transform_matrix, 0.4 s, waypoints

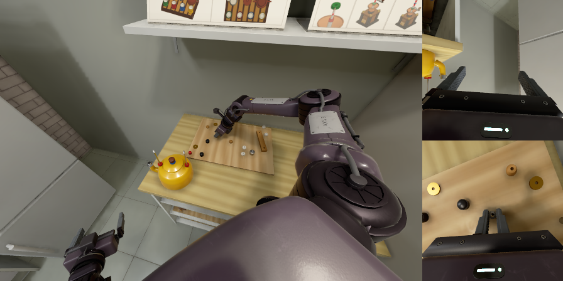R 589 -421 33, 39 18 -90, 42 -91 0, 14. L 426 201 85, 88 -9 -47, 16 98 9, 110. Base. Head -35 48. Camera 118 -47 648, 55 -38 -74, -57 -82 0
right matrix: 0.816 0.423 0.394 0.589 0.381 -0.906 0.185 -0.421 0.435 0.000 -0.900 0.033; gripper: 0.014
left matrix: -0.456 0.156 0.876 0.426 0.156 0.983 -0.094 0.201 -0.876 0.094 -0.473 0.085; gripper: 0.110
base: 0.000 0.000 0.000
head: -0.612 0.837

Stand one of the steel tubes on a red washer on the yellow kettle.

right matrix: 0.811 0.434 0.393 0.584 0.390 -0.901 0.191 -0.394 0.437 -0.001 -0.900 0.094; gripper: 0.000
left matrix: -0.456 0.156 0.876 0.426 0.155 0.983 -0.094 0.202 -0.876 0.093 -0.473 0.085
head: -0.610 0.837
